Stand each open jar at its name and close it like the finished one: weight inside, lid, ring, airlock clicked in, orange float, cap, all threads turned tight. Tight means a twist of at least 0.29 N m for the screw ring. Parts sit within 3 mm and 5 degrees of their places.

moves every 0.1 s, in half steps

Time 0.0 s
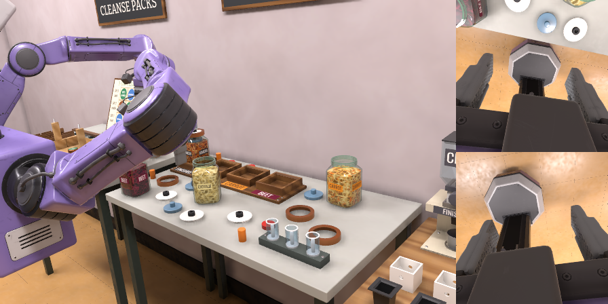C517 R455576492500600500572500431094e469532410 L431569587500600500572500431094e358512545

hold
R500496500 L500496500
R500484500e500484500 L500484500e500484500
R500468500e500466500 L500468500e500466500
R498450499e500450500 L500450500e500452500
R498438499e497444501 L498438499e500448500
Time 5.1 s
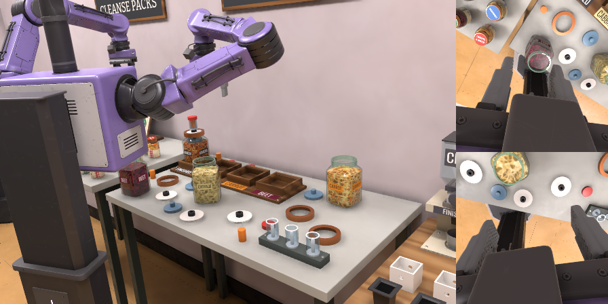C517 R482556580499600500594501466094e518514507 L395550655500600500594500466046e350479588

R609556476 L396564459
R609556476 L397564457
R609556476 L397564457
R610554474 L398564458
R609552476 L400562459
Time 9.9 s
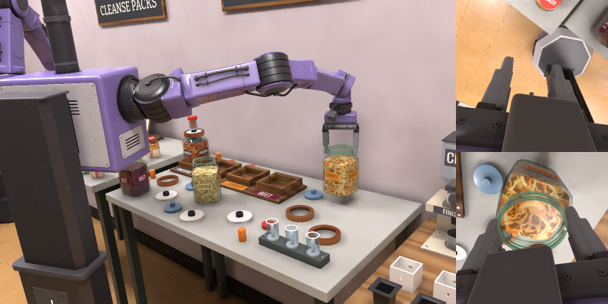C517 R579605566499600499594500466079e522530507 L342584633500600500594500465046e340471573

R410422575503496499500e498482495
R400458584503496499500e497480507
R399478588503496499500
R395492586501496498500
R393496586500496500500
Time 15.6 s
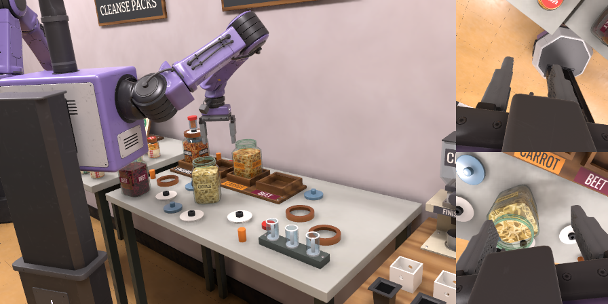C517 R481601600500600500597500476094e511507532 L342584633500600500594500465046e339471573

R419516419e496484483
R431514432e495486491
R451510451e495492496
R474504474
hold
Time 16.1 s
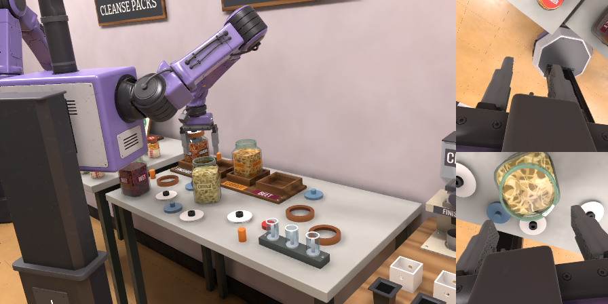C517 R467603586500600500597500476094e510504529 L341584633500600500594500465046e339471573

hold
hold
hold
R500502500
R500504500
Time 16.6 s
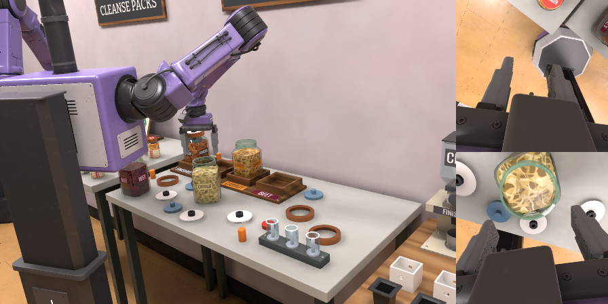C517 R467603586500600500597500476094e510504529 L341584633500600500594500465046e339471573

hold
R502502501
hold
hold
hold
R503508514
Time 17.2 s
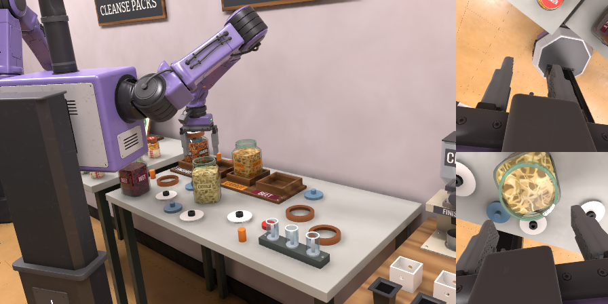C517 R467604586500600500597500476094e510504530 L341584633500600500594500465046e339471573

R506520528
R506538533
R505552526
R503554514e501526535
R502546505
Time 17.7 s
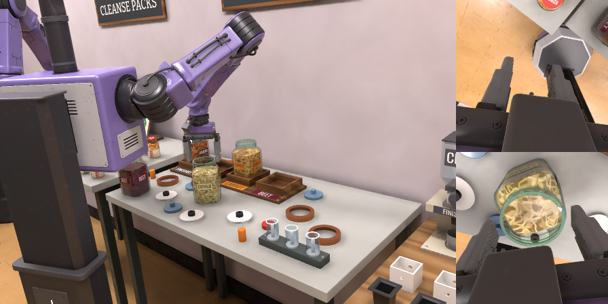C517 R468614592500600499597500477094e509508538 L341584633500600500594500465046e340471573

R500528500
hold
hold
R500498500500500500474
R500498500
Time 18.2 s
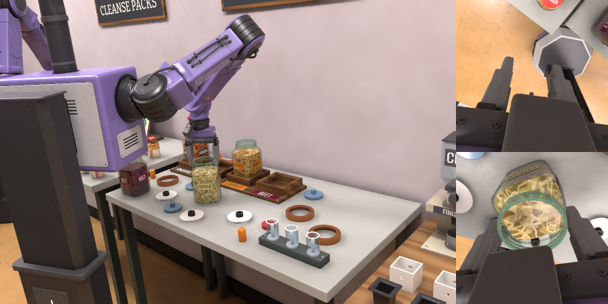C517 R468616592500600500597500477078e509509539 L341584633500600500594500465046e340471573

hold
hold
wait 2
R498470504
R497440512500504500500
R492410540501512498500e485464489
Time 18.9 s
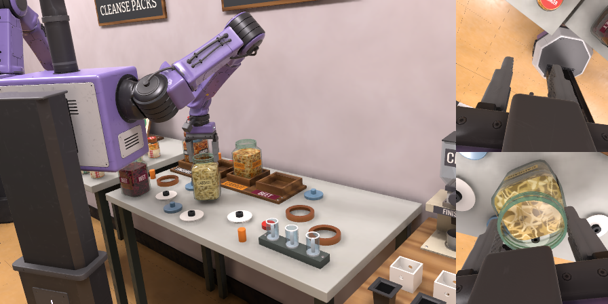C517 R469611593500600499597500475078e509508538 L342584633500600500594500465046e339471573

R484398569503522499500
R483416599503532499500
R485442619503538499500
R498474631503542499500e447506582
R507492635503544499500e450524585
